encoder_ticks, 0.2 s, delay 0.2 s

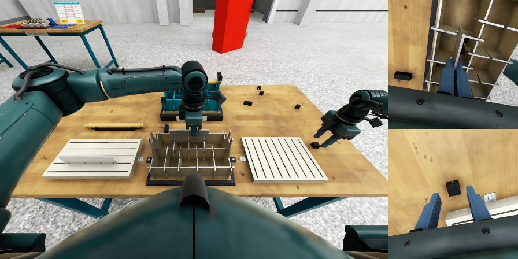R joints 96 68 -120 68 -78 69 -89, 460 -547 48, 0 0 -100, -100 7 0, 42. L joints 89 16 -90 95 89 -89 -10, 427 1 139, 0 0 -100, -100 0 0, 2. Torso joints 441. Base. Head 0 48. Camera 108 0 507, 67 0 -74, 0 -100 0
3145,2827,683,2821,1159,2831,1032,42,3059,2226,1020,3131,3061,1032,1931,2,441,0,0,2048,2047,2594

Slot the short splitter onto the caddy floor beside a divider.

3145,2827,683,2821,1159,2831,1032,42,3022,2225,997,3126,3022,1062,1929,0,441,0,0,2048,2047,2594
